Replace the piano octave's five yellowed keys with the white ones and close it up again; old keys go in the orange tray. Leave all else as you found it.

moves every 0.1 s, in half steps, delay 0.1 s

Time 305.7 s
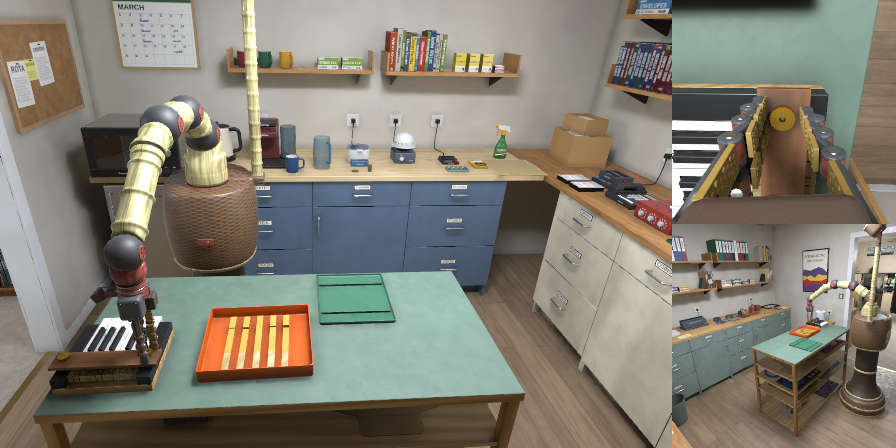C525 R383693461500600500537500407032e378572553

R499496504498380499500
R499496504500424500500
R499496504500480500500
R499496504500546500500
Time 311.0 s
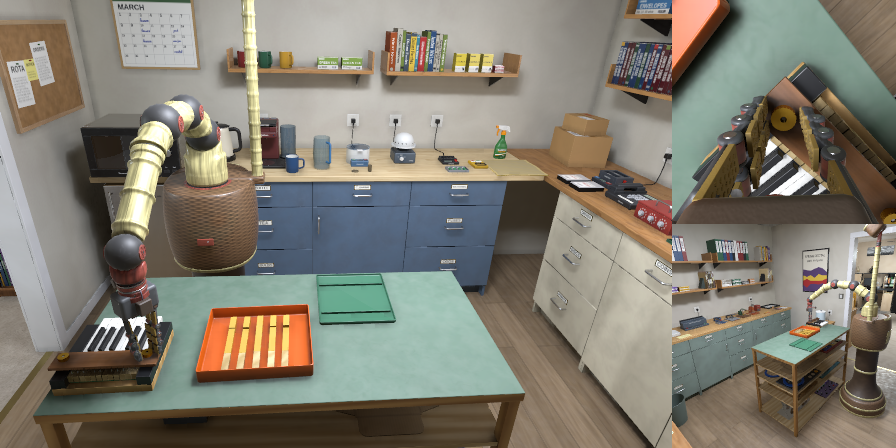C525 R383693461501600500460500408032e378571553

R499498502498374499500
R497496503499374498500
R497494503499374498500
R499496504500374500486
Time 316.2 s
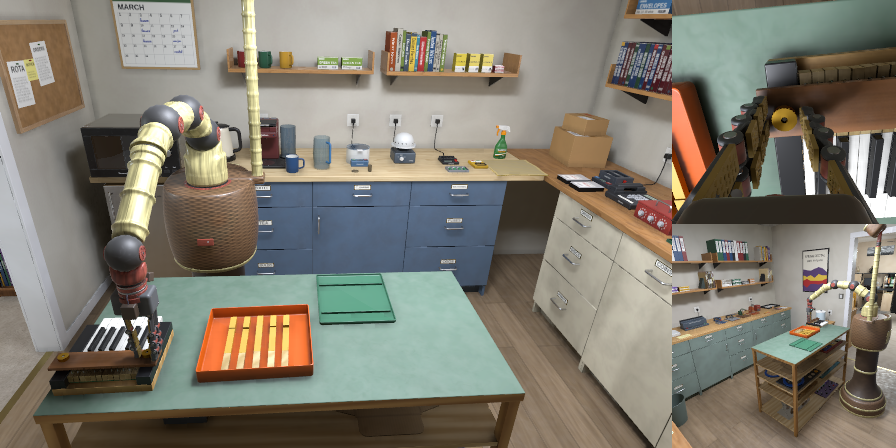C525 R383693461500600500404500472032e378572553

R499496504499374498500
R499496502500372500500
R498496501500372500500
R499498502500372500500
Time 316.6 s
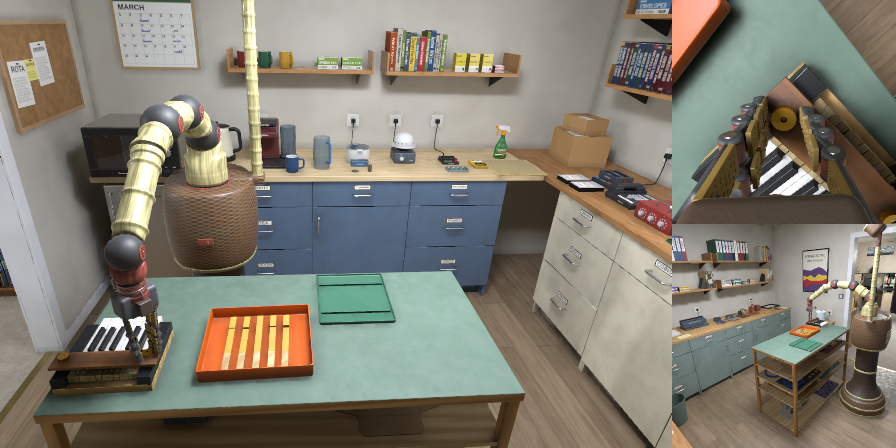C525 R383693461500600500461500408032e378572553

R499496504499374498500
R499496504499374498486
R497494503499374498500
R498496501500382500500
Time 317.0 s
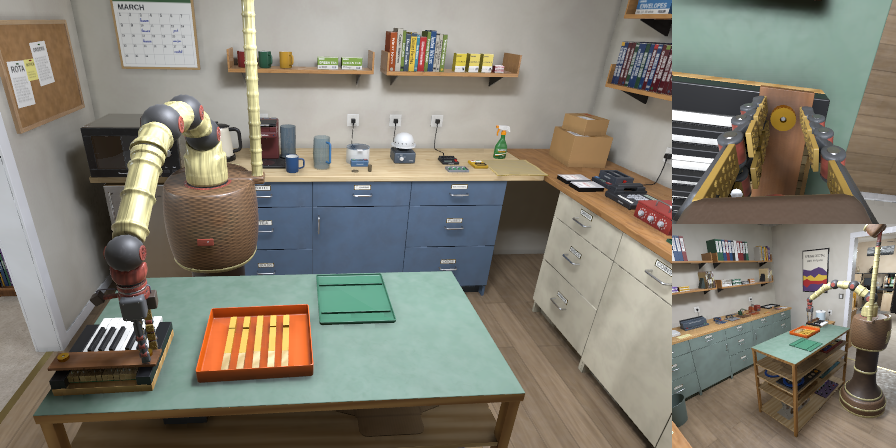C525 R384693461500600500547500412032e378572553

R499496502500422500500
hold
R499496504498494499500
hold
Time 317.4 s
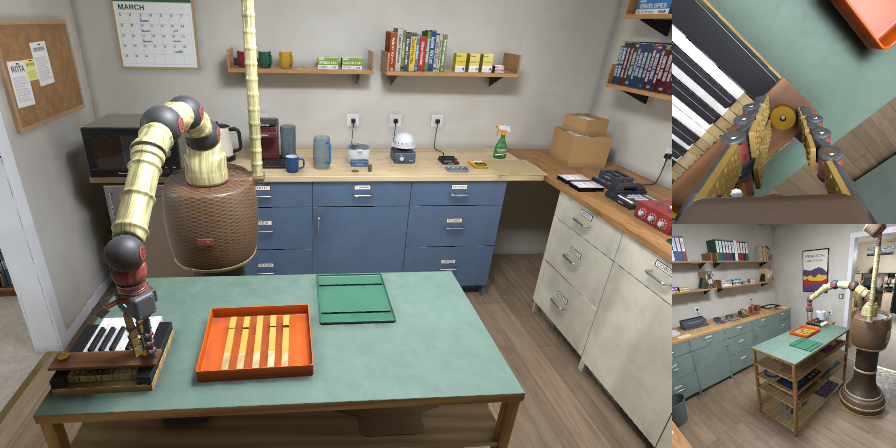C525 R383693461500600500581500442023e378572553

R499496504500500500492
hold
hold
R499496504500550500504
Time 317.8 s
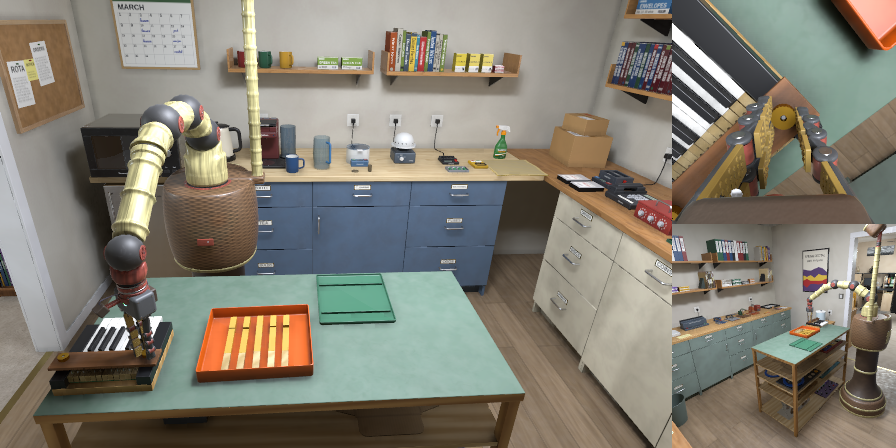C525 R383693461500600500582500442022e378572553

R499496504500600500500
R499496504500626500500
R499496502500626500500
R499496502502628501500
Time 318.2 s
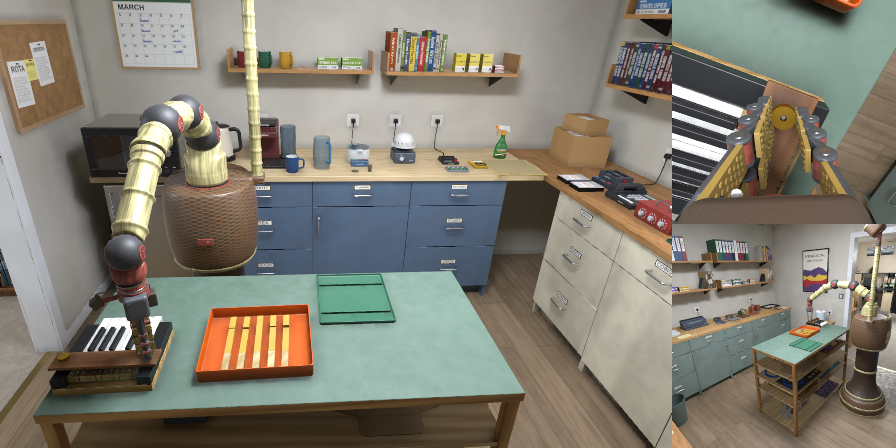C525 R383693461500600500529500404022e378571553

R499496502502628501500
R499496502502626501500
R501496502499626502500
R499496502499628502500
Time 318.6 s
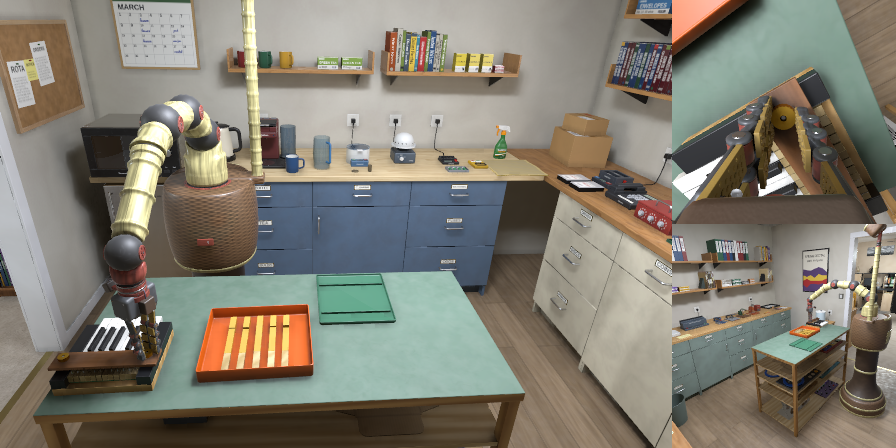C525 R383693461500600500443500417022e378572553

R500496500500628500500
R500496500500628500500
R500496500500626500500
R500496500500626500500
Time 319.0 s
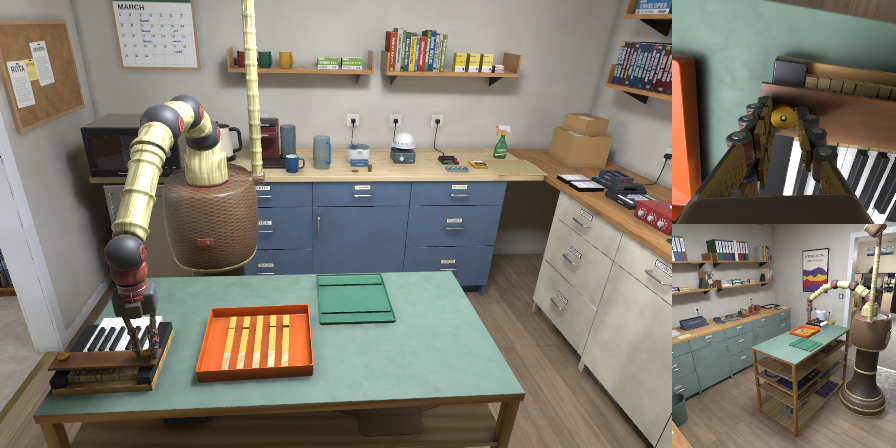C525 R383693462500600500400500493022e378572553

R500496500499628502500
R500496500499628502500
R498496499499628502500
R498496499499626502500
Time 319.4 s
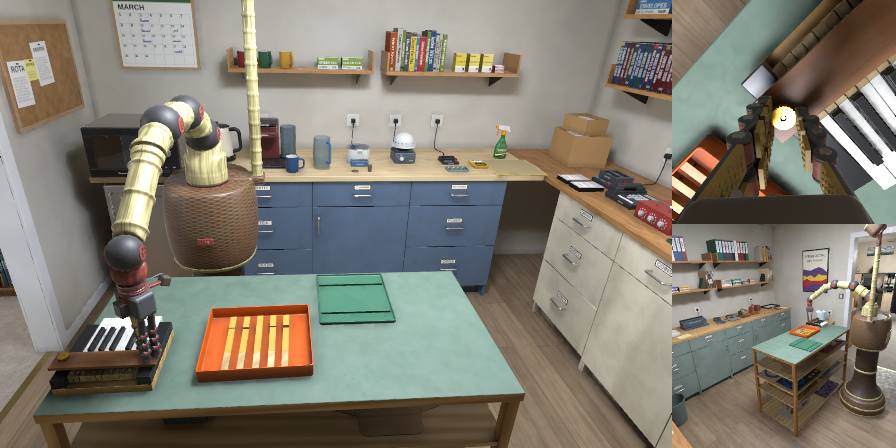C525 R384693462500600501432500573022e378572553

R498496499499626502500
R498496499499626502500
R498496499499628502500
R498496501499628502500
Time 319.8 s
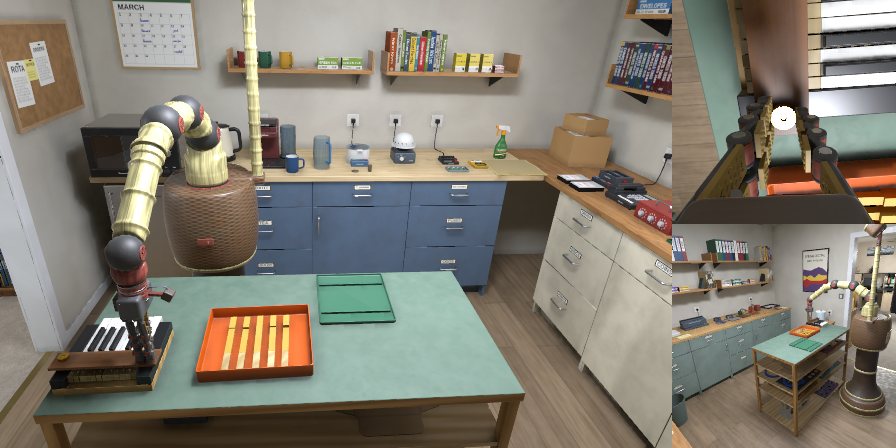C525 R384693461500600500514500599022e378572553

R498496501499628502510
R498496501500628500500
R498496501500618500500
R498496501499576502500
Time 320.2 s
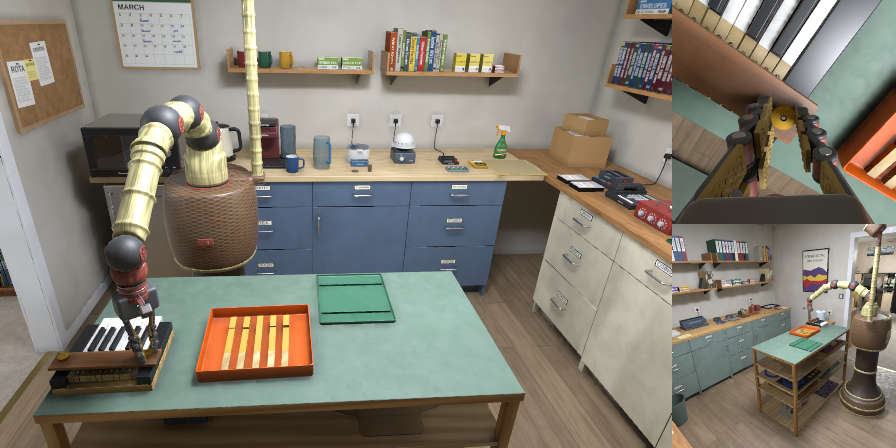C525 R384693461501600500586499550024e378572553

R499496504499522502500
R499496504500456500500
R499496504501406498500
R497496503499380498500
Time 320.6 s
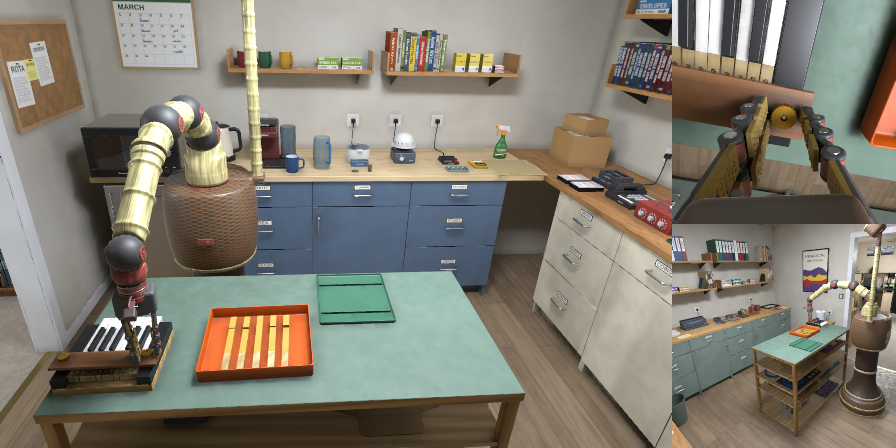C525 R383693461500600500587500549032e378572553

R497496503498374499500
R497496503498372499500
R499496502500372500500
R499498502501374498500
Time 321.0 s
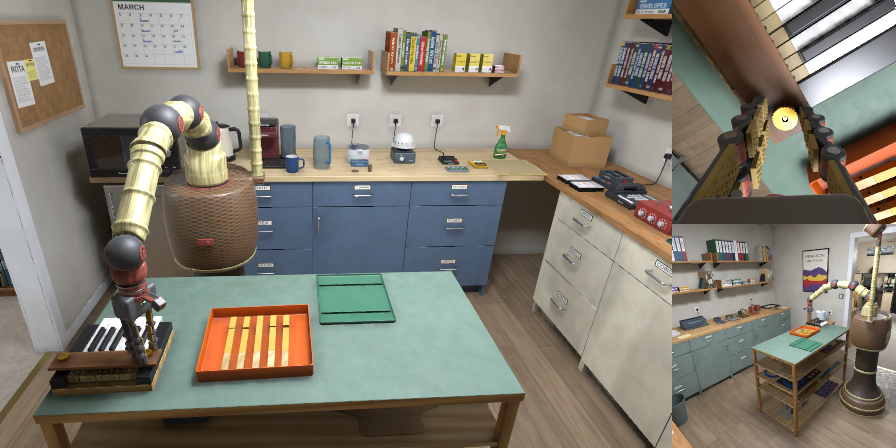C525 R383693461500600500517500599032e378572553

R499498502501374498500
R499496504498374499500
R499494504498374499500
R499494504500374500500
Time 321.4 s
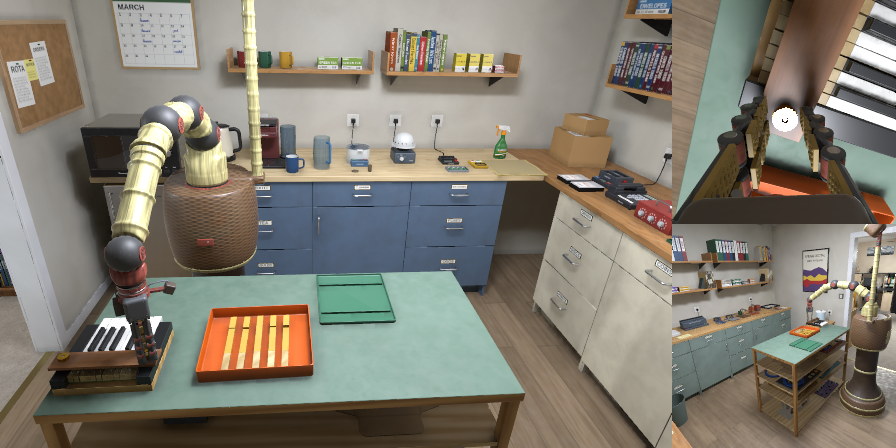C525 R384693461500600500434500575032e378571553

R497498503501372498500
R498498501501372498500
R498498501498374499500
R499496502498374499500
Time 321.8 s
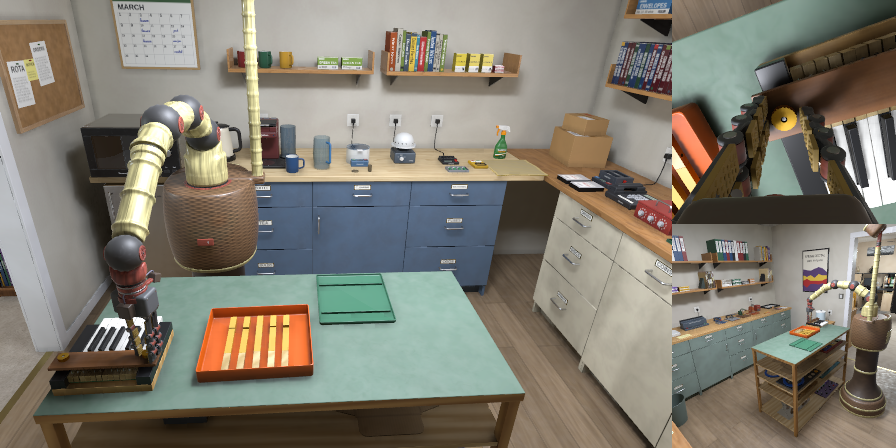C525 R383694461500600500400500495032e378572553

R499494504500374500500
R499496504500374500500
R499496502499374498500
R499498504499374498500
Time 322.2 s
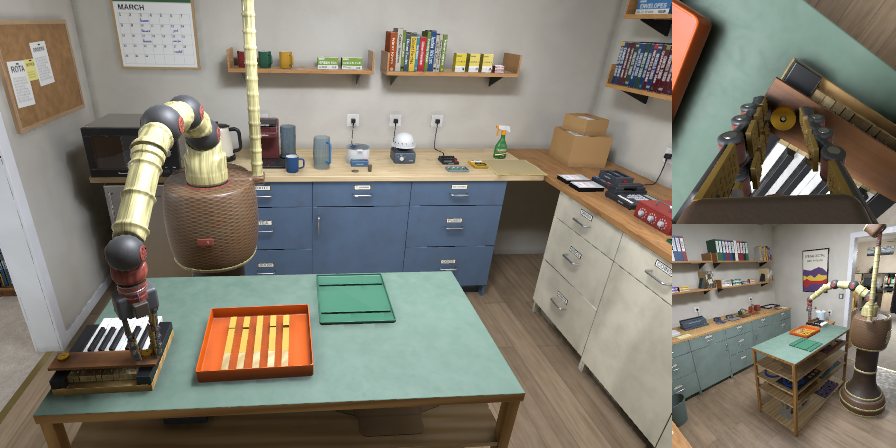C525 R383693461500600500441500420032e378572553

R497496503500372500500
R499496504500372500500
R499496502498374499500
R499496502499374498500
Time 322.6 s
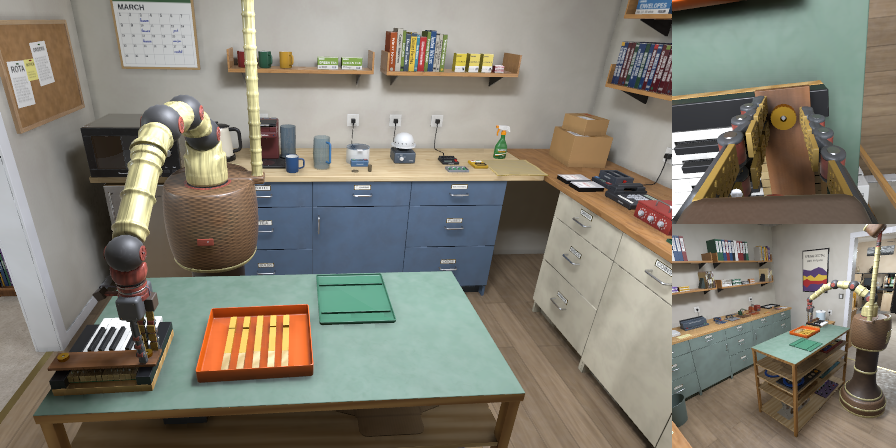C525 R384693461500600500526500403032e378572553

R497496503501374498486
R497496503500374500500
R499498504498382499500
R501496502498424499500
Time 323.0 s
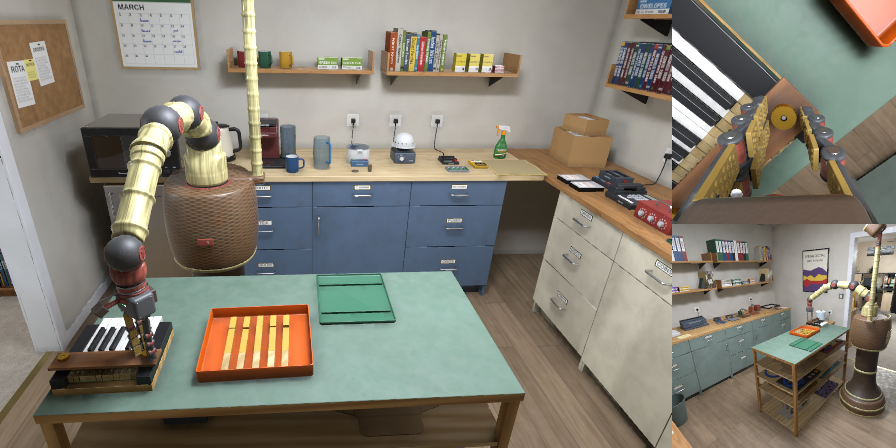C525 R383694461500600500591500459029e378572553

R499496502500478500500
R499494502500544500492
R499496502500594500500
R499496502500620500500
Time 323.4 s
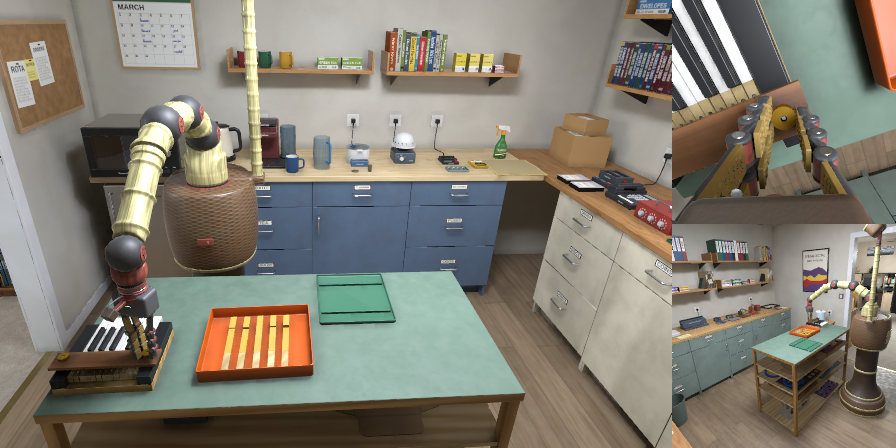C525 R383694461500600500592500460022e378572553

R499496502500626500504
R499494502500628500500
R499494502500628500500
R499494502502626501500
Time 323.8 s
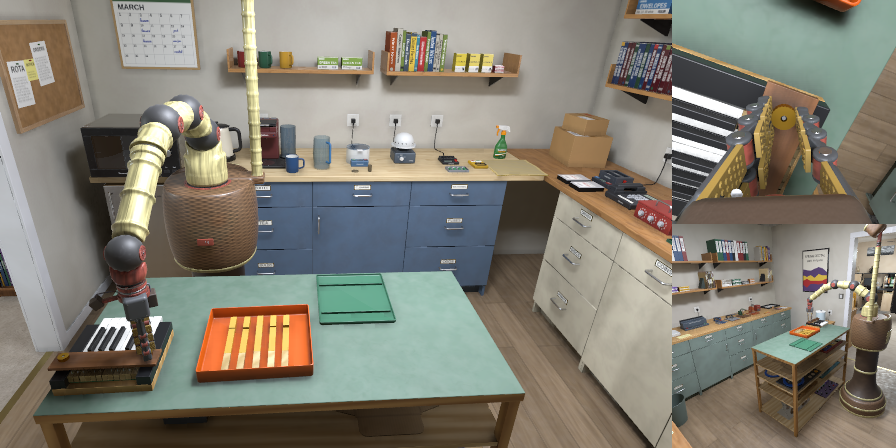C525 R383694461501600500527499404022e378572553

R499494502502626501500
R499494502502626501500
R500494500500626500500
R500494500500626500500
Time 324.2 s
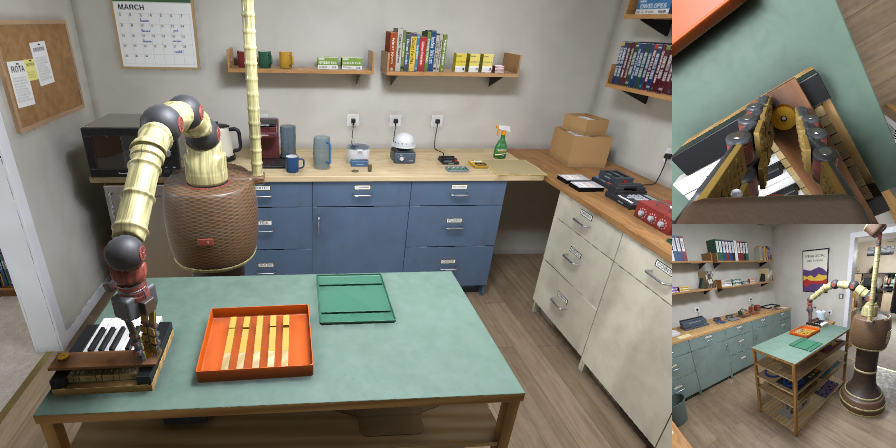C525 R383694461500600500442500418022e378572553

R500494500500628500500
R500494500502628501500
R500494500501626502500
R500494500499626502500
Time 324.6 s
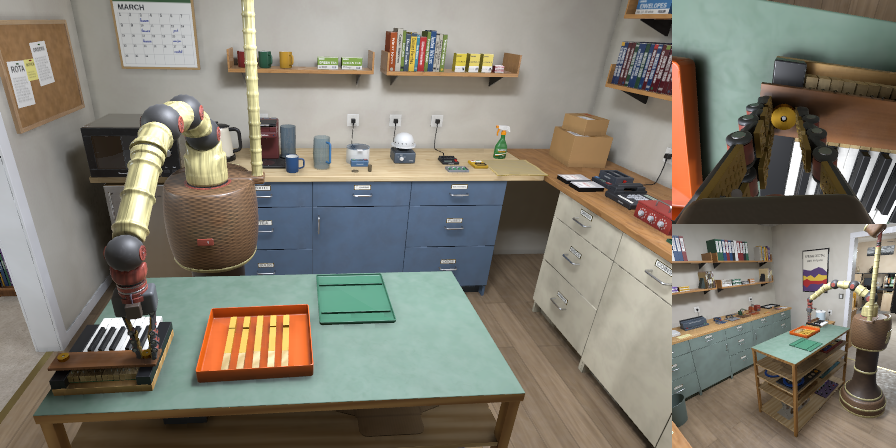C525 R383694462500600501400500494022e378572553

R498494499498626501500
R498494499498628501500
R498494499499628502500
R498494499499626502500
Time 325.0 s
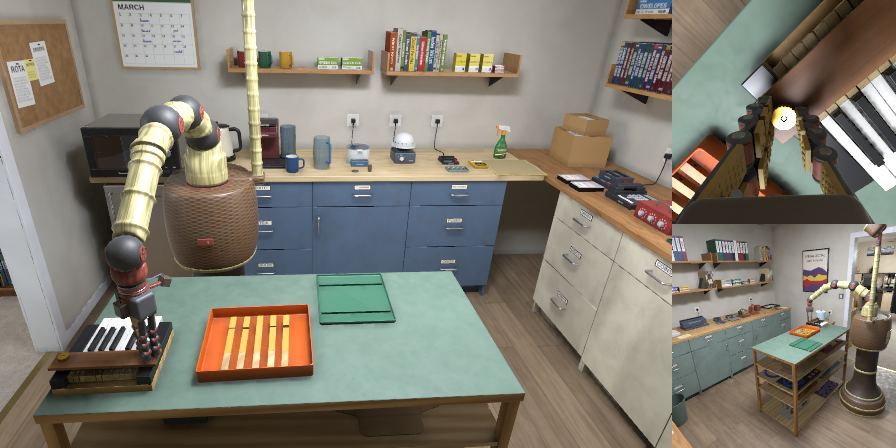C525 R384694461500600500433500574022e378572553

R498494499499626502500
R498494501499626502500
R498494501500628500500
R496494501500630500500
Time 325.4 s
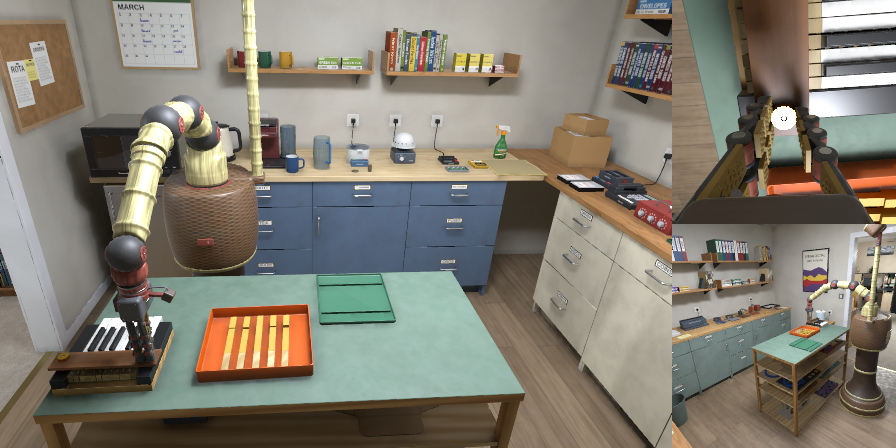C525 R384694461500600500513500599023e378572553

R493496502499630502490
R498496499499628502500
R498496501499620502500
R497496503500578500490
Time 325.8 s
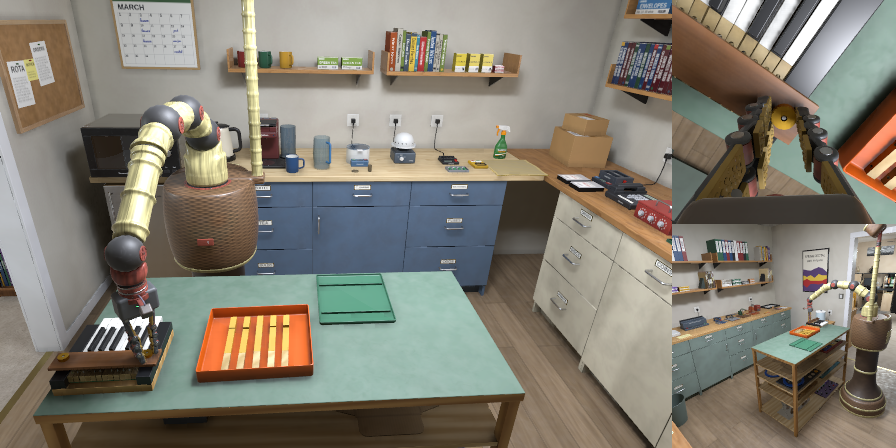C525 R384694461500600500586499551023e378572553

R498496499500532500500
hold
R498496501
R498496501498500499504
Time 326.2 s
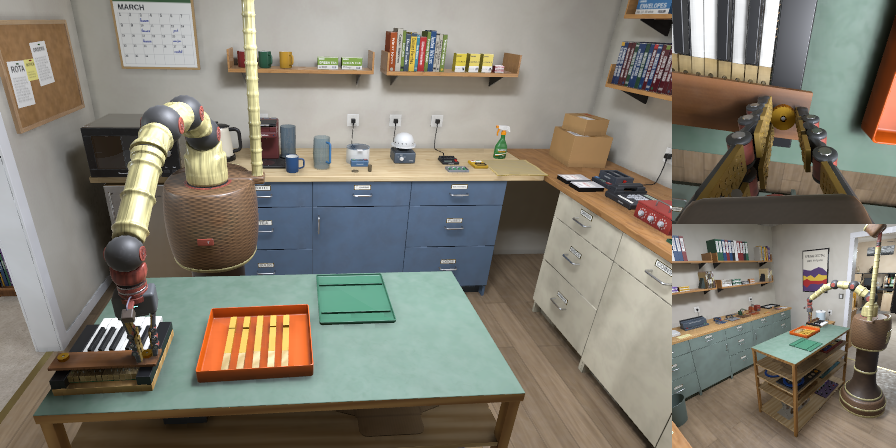C525 R384694461501600501596499529022e378572553

hold
hold
R498494501499500502512
R498494501499502502500
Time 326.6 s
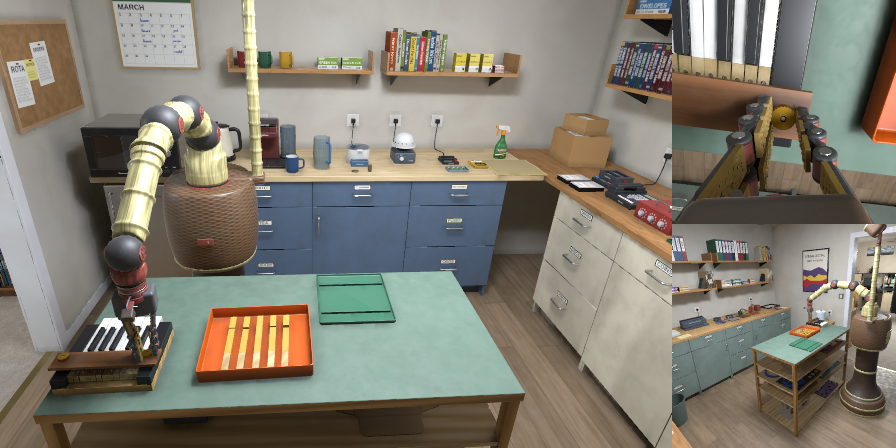C525 R384694461501600500596499529023e378572553

hold
hold
hold
hold
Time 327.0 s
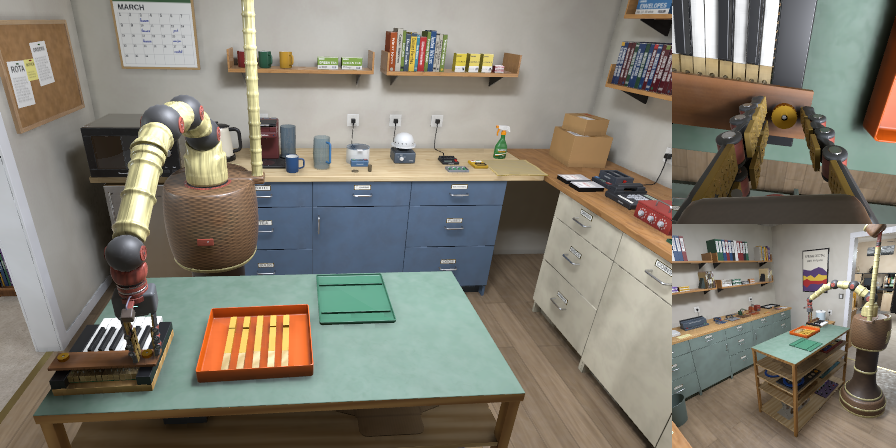C525 R383693461500600500596500528034e378572553

hold
R499482504
R499466504
R497444510498496499500
R497432520501492498540
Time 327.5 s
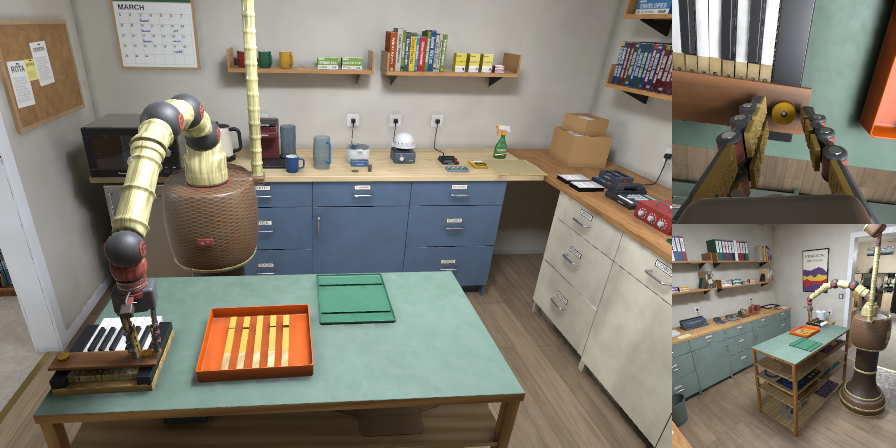C525 R383688462500600500596500529034e378567555

R496420532501488498540
R496414545500484500540
R497412551500482500540
R497416551502480501540
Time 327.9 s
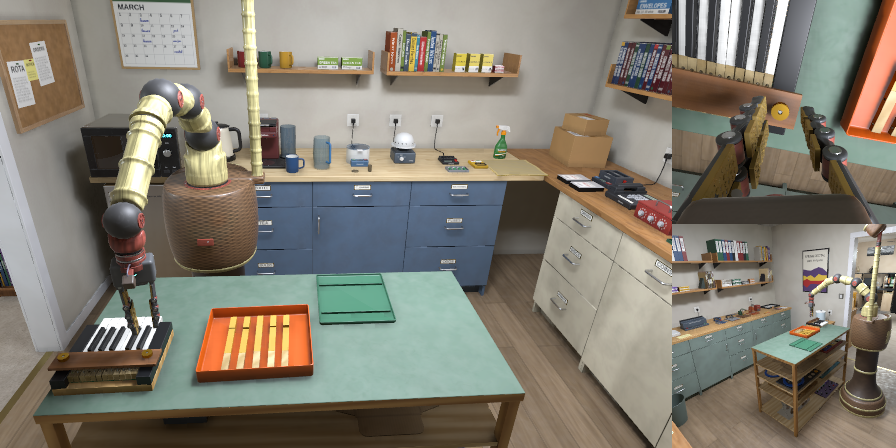C525 R383672469500600499592500538037e378551563

R496430545502482501540
R497448534502486501536
R497470518
R498488508
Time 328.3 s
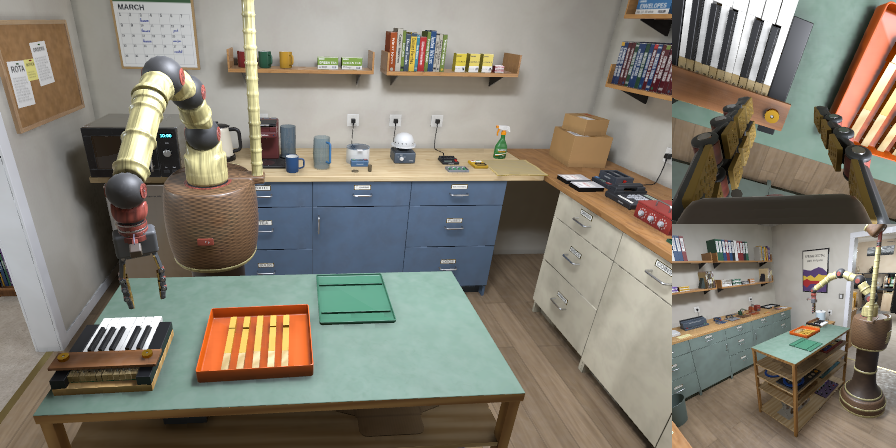C525 R383661476500600499588500547070e377541569

hold
hold
hold
hold
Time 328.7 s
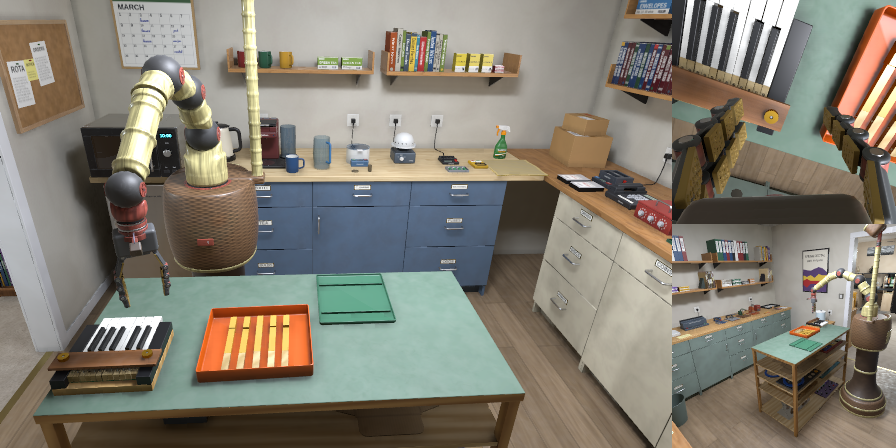C525 R383661476500600500588500547080e377541569

hold
hold
hold
hold
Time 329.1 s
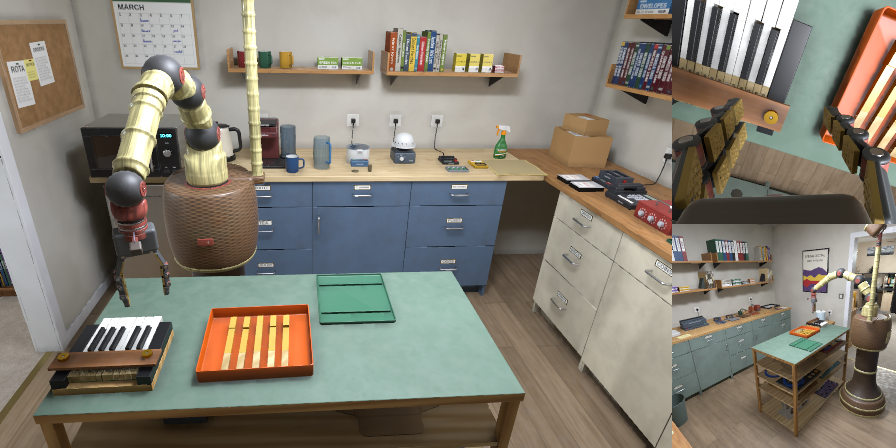C525 R383661476500600500588500547080e377541569

hold
hold
hold
hold
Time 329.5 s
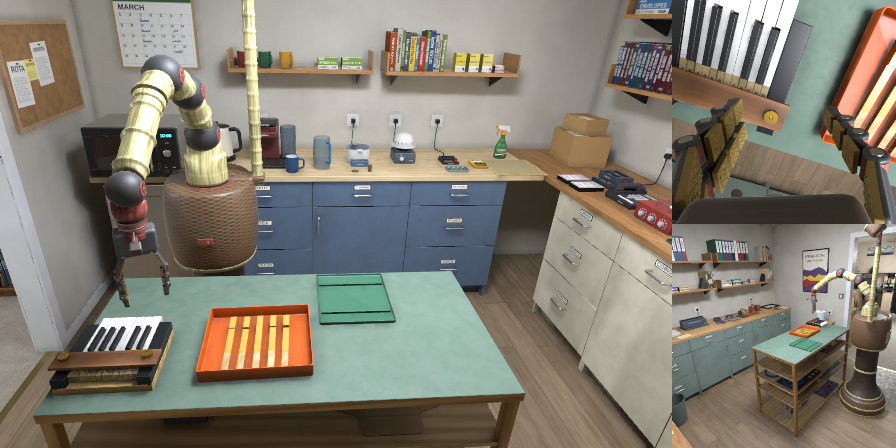C525 R383661476500600500588500547080e377541569

hold
hold
hold
hold
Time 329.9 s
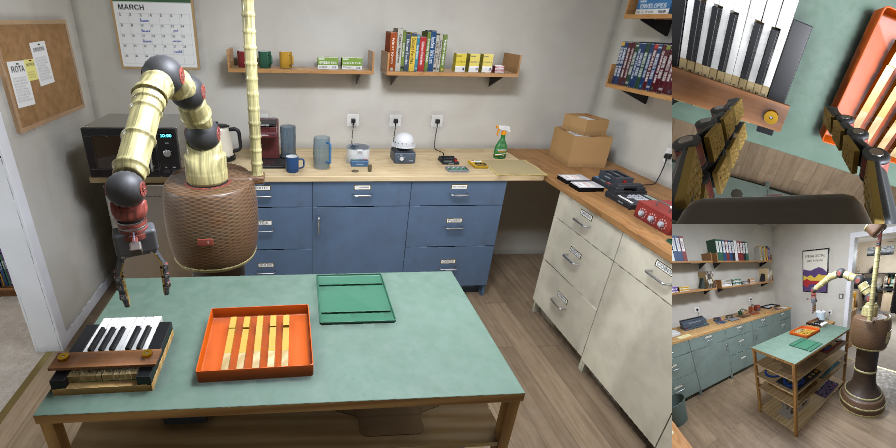C525 R383661476500600500588500547080e377541569

done
